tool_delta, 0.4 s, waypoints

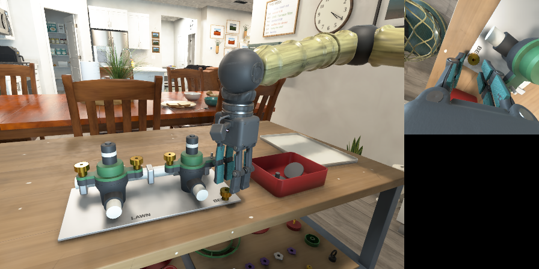R 75 248 453, 0 100 0, -60 0 80, 38. Camera 1105, 1 31 95, 100 -4 0

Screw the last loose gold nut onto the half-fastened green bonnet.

R500500514500500500500
